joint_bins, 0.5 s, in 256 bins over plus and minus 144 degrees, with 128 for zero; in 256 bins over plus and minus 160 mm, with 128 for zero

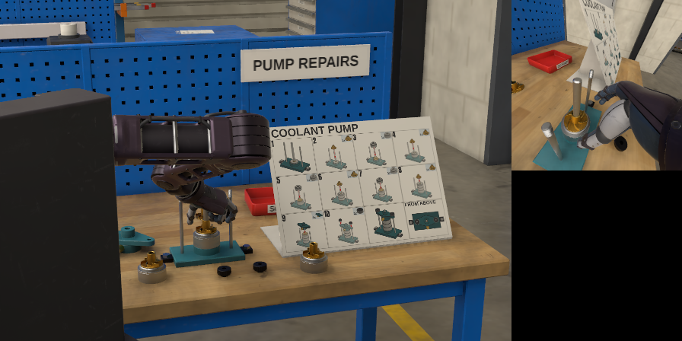R joints 93 124 -121 120 24 -73 149, 188 -595 103, 42 -25 -87, -51 -86 0, 70, tips 12 -2 104, 20 81 105, 6 80 105, -9 34 56, -18 32 50. Torso joints 675. Base. Camera -1010 488 712, 67 -68 -30, -72 -70 0

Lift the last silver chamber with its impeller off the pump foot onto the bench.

129 126 126 126 127 129 129 222 128 128 128 128 128 128 128 128 128 128 128 128 128 128 128 128 128 128 128
